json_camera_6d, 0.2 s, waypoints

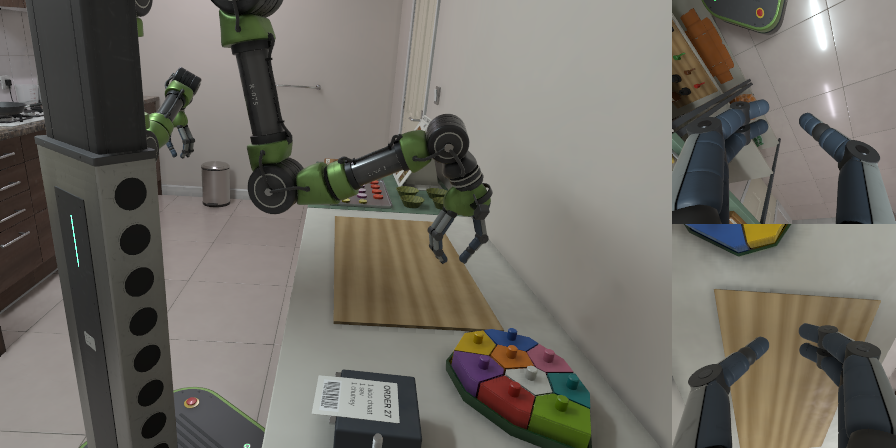R 234 61 906, -16 94 32, -97 -9 -21, 31, tips 0 -25 146, 12 24 147, -12 24 147. L -527 -240 1526, 3 95 31, -89 -12 45, 31, tips 0 25 146, 12 -24 146, -12 -24 146. Base. Camera 1353, 6 -93 -35
{"right": {"position": [0.234, 0.061, 0.906], "rotation": [0.167, 0.341, -0.925, -0.973, -0.095, -0.211], "gripper": 0.031, "thumb": [0.000, -0.025, 0.146], "index": [0.012, 0.024, 0.147], "middle": [-0.012, 0.024, 0.147]}, "left": {"position": [-0.527, -0.240, 1.526], "rotation": [-0.462, 0.289, -0.838, -0.886, -0.117, 0.449], "gripper": 0.031, "thumb": [0.000, 0.025, 0.146], "index": [0.012, -0.024, 0.146], "middle": [-0.012, -0.024, 0.146]}, "base": [0.000, 0.000, 0.000]}

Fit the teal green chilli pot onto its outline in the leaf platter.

{"right": {"position": [0.205, 0.043, 0.951], "rotation": [0.173, 0.355, -0.919, -0.972, -0.091, -0.219], "gripper": 0.031, "thumb": [0.000, -0.026, 0.146], "index": [0.012, 0.024, 0.147], "middle": [-0.012, 0.024, 0.147]}, "left": {"position": [-0.527, -0.240, 1.526], "rotation": [-0.462, 0.290, -0.838, -0.886, -0.116, 0.449], "gripper": 0.031, "thumb": [0.000, 0.025, 0.145], "index": [0.012, -0.024, 0.146], "middle": [-0.012, -0.024, 0.146]}, "base": [0.000, 0.000, 0.000]}
